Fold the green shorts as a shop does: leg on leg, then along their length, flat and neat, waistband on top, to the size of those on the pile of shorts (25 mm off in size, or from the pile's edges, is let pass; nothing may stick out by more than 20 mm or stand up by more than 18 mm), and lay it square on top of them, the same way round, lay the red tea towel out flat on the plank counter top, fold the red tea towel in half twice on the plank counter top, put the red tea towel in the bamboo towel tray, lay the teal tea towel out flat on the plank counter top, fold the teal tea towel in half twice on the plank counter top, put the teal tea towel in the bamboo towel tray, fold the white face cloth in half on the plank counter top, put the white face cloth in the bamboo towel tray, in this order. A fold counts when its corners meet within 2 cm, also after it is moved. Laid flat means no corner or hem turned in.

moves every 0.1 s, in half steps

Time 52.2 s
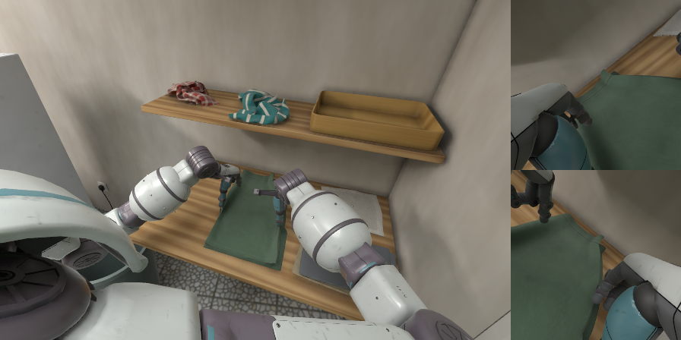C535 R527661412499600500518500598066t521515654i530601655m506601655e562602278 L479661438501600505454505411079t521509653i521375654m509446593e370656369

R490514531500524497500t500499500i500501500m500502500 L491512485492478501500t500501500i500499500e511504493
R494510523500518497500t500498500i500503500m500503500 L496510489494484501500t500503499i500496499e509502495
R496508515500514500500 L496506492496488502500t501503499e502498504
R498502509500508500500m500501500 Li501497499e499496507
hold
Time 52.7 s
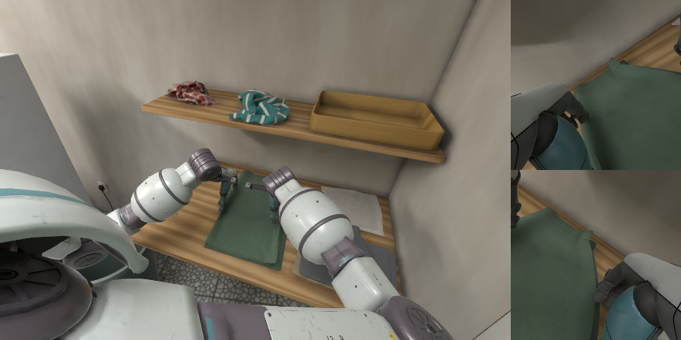C535 R526663418499600500533500594071t521513654i530604655m506604655e558606285 L478663435500600500467500406083t522513652i521373653m509446593e371656369

L501502498t500501500
hold
R500500500
hold
Lm500500501
Li502497499m499499514
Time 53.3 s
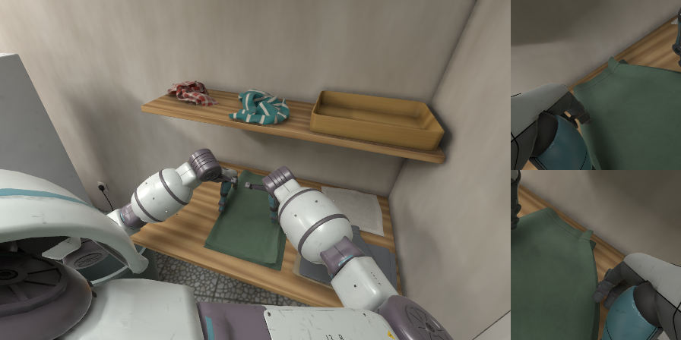C535 R526663418500600500533500594071t521512654i530604655m506604655e558606285 L478663435500600500467500406084t522514652i522374654m509446593e371656369

Li505497499m498487538
Li507496500m497452555
Lm498429543
Lm499440519
Li501499500m500471503
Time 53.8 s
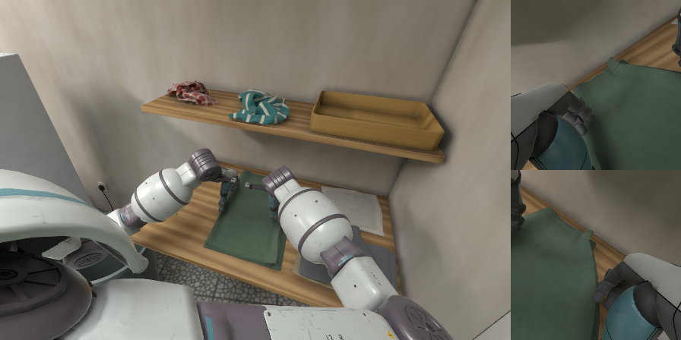C535 R526663418500600500533500594071t521512654i530604655m506604655e558606285 L478663435500600500467500406119t522514652i529371653m506380655e371656369

Lm500490499
hold
Lt500499501i500501501m500499500
hold
Lt500497501i500502501m500503500
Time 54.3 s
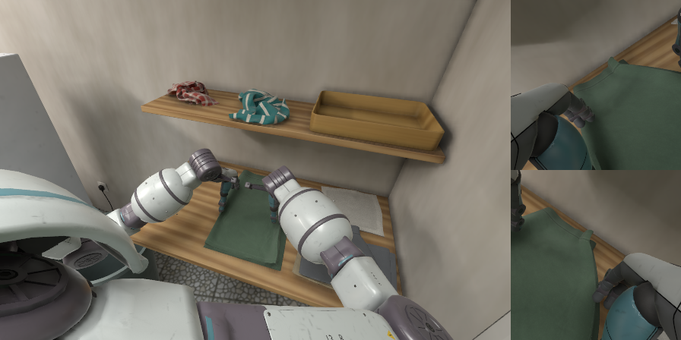C535 R526663418500600500533500594071t521512654i530604655m506604655e558606285 L478663435500600500467500406119t522513652i530372654m506370655e371656369

R500502500 L500502500
R499502502501500498500 L501504498t500495501i500505501
R497504500 L503504500501500498500t500498500i500502500m500499500
L503504500t499492502i500504501m500503500
R500504500 L500506500t499499500i500501500m500502500
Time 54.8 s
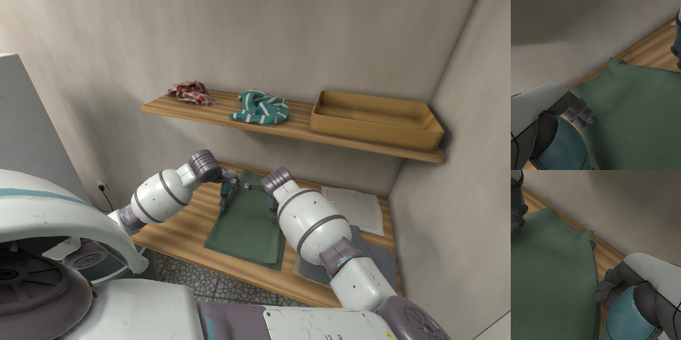C535 R525664418500600500533500594071t521512654i530604655m506604655e558607285 L478664435501600500467501406113t522508653i530376655m506373654e371656368

R500506500 L501506498t500496500i500504500m500505500
R500508500502500501500 L501508498m500505500
R500508500 L503508500t500497499i500503499m500505500
R500508500 L500510500502500501500t500497500i500504500m500505500
R498508499501500498500 L500508500t500496500i500505500m500505500
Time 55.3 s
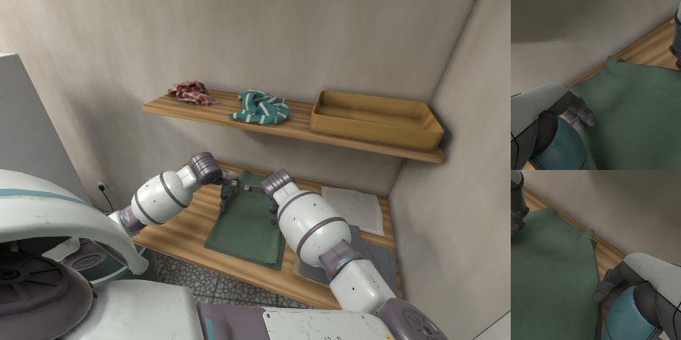C535 R525666418500600501533499594071t521512654i530604655m506604655e558608284 L478666434500600501467501406101t522502653i529382654m506380654e371657368

R498508499 L500510500t500495500i500506500m500505500
R500508500 L502510501501500498500m500505500
R502508501 L501512498t500496500i500505500m500505500
R500510500 L500512500t500496500i500506500m500505500
R500510500 L500512500t500496500i500506500m500505500
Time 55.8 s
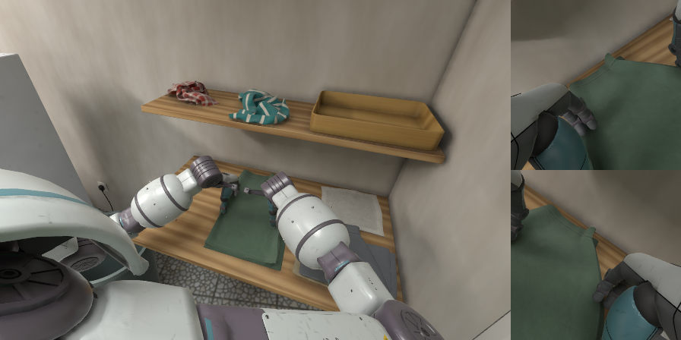C535 R525668418500600501533499594071t521512654i530604655m506604655e557609284 L479669434501600502467502406086t522496653i529390654m506388654e370657366

R500510500 L500512500t500496500i501505500m500505500
R500512500 L500512500t500496500m500505500
R500514500e501500498 L500514500t500496500i500502500m500504500
R500514500e501500498 L500516500t500498500i500502500m500501500
R500514500e498502499 L500518500t500492500i500507500m500503500
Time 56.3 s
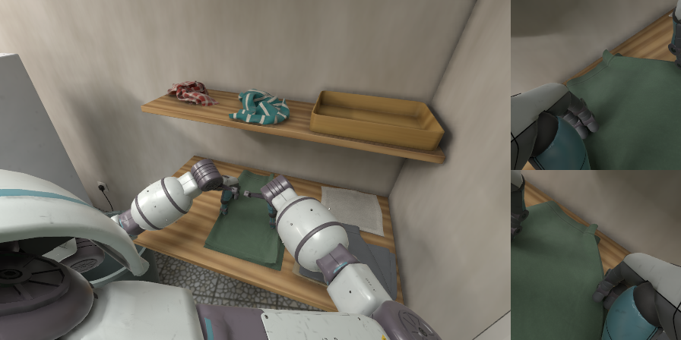C535 R525671418501600501533498594071t521512654i530604655m506604655e557609284 L479672434501600502467502406074t522490653i530396654m506395654e369658365

R498514499 L500516500t500498500i500500501m500501500
R498514499 L500514500i500498500
R500512500 L500510500
R502506501 L500506500
R500504500
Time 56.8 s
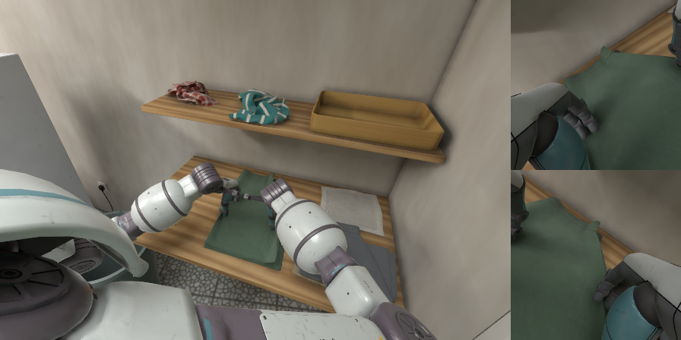C535 R525674418500600501533498594072t521512654i530604655m506604655e556610284 L479675434501600502467502406070t522487653i530396655m506396654e369658364

Lt500502500
Rt500499499i500500499
Rt501499499 Lt499503500
Rt500501500i500498500m500498500 Lt499500500i500501500
Rt501508500i500495500m500497499 Lt500494500i500504500m500502500
Rt501515499i500491500m500495499 Lt501489500i500507500m500504500
Rt501517499i500490500m500495500 Lt501487499i500508500m500505500
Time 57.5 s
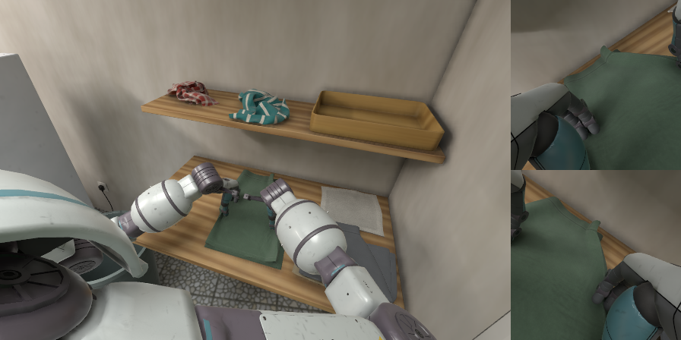C535 R525674418500600501533499594058t522521653i530598654m506600654e556611284 L479675434501600501467501406061t522481653i530401655m506398654e369658364

R502502501t501516498i500489499m500493499 Lt501482498i500511499m500507499
Rt500508500m500494500 Lt500488498m500507499
Rt500502500i500496500 Lt500493499m500506499
Rt500495501i500502501m500500501 Lt500499500m500505500
Rt499490501i500505501m500503501 Lt500501501
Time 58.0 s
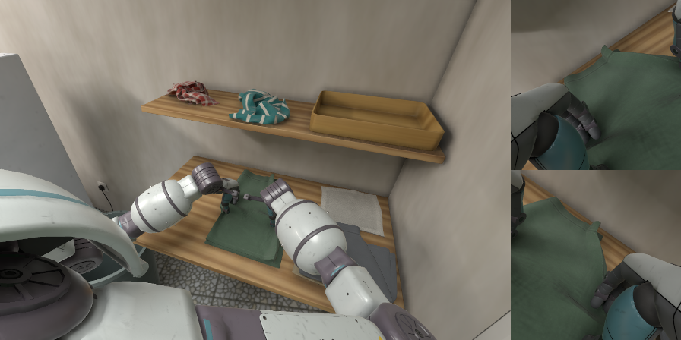C535 R525674418500600502533498594042t522530652i530592654m506594654e556611284 L479675434501600501467502406041t522470652i530410654m506406653e369658364

Rt499489501i500506500 Lt500502501i500500501m500502501
Rt499490501i500505500m500502500
Rt500492500i500504500
Rt500494500i500503500 Li500501500m500502500
hold
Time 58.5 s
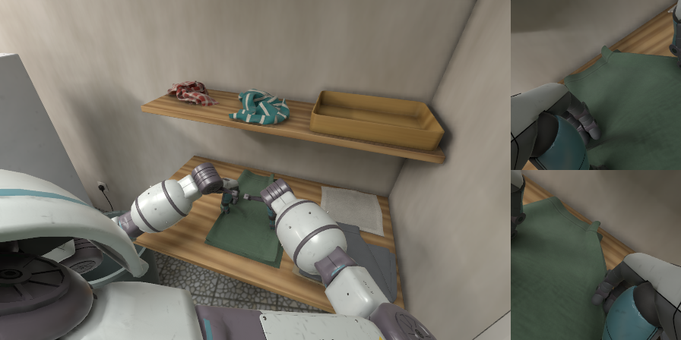C535 R525674418501600502533498594061t521517653i530598654m506597654e556611284 L479675434501600502467502406041t522471653i530411655m506408654e369658364

Rt500502500i499500500 Lt500502501i500499500
Rt501509500i500495500m500498500 Lt500505501i500497500m500499500
Rt501517498i500490499m500495499 Lt500508500i500495500m500497500
Rt502522496i500486498m500493498 Li500495500m500497500
Rt501515498i500490499m500494499 Lt500507500i500497500m500497500
Rt500504500i500496500m500496500 Lt500506501
